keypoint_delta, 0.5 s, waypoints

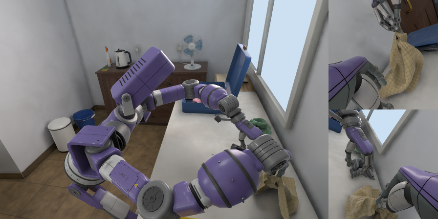R 309 507 441, 11 99 10, 73 -15 67, 0, tips 14 46 124, 22 49 125, 6 53 126, -13 47 122. L 327 577 612, 12 98 -16, -62 20 76, 40, tips 15 -19 124, 21 -74 125, 4 -74 125, -13 -75 122. Base. Camera 690, -4 49 87, 100 7 0

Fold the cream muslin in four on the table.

R485451499513499509515496506t506535480i497479490m500487493r500500500 L500500500497501504503499497t500501500 B500500500
